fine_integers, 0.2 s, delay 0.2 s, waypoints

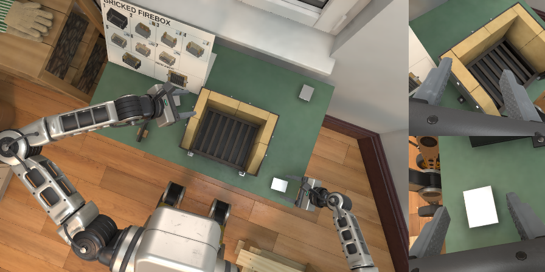R 352 -293 79, -4 60 -80, 100 7 0, 70. L 478 140 324, 44 -54 -72, -77 -64 0, 59. Base. Camera 326 20 1184, 9 4 -100, 36 -93 -1
35175,-29301,7878,-17761,-19089,-5985,6978,47804,13991,32428,23920,-11248,9696,5919,0,0,0

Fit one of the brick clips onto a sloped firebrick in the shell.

35287,-28189,3878,-17726,-19034,-5996,6577,47844,13990,32323,24003,-11148,9699,5919,-2,2,5
